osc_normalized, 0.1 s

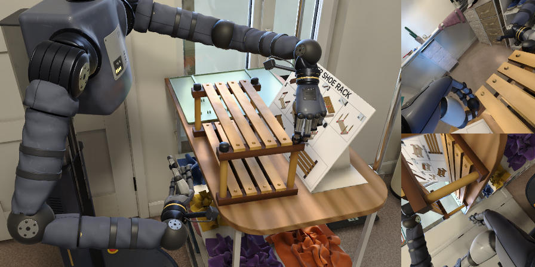R 291 -99 128, -30 77 56, 24 63 -74, 96, tips 15 -12 123, 21 106 124, 4 106 125, -13 107 122, -28 104 102. L 612 -26 202, 0 0 -100, -9 100 0, 16, tips 18 -30 124, 26 -64 126, 6 -57 124, -10 -43 56, -22 -42 51. Base. Camera 461 -967 806, -11 83 -55, 99 12 -1

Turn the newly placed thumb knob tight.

[0.000, 0.000, 0.000, 0.000, 0.000, 0.000, -1.00, 0.000, 0.000, 0.000, 0.000, 0.000, 0.000, 0.000, 0.000, 0.000, 0.000, 0.000, 0.000, 0.000, 0.000, 0.000, 0.000, 0.000, 0.000, -0.005, -0.002, 0.092, 0.98, 0.000, 0.081, 0.050, 0.009, -0.055, 0.034, 0.000, -0.030, 0.019, 0.000, 0.000, 0.000, 0.000, 0.000, 0.000, 0.000, 0.000, 0.000]
